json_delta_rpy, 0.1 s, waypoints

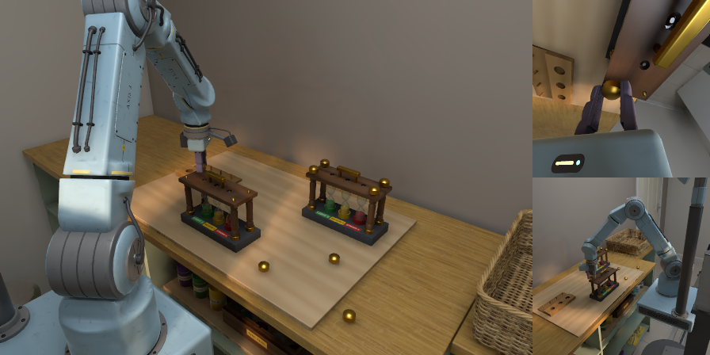R 465 240 167, -1 0 -100, -83 -56 1, 25. Base. Camera -135 -514 614, 67 59 -45, 65 -76 -1

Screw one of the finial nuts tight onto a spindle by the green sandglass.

{"arm": {"position": {"x": -3.5, "y": 5.6, "z": -0.1}, "rotation": {"roll": 0.0, "pitch": 0.0, "yaw": -30.2}, "grip": 0.00}}
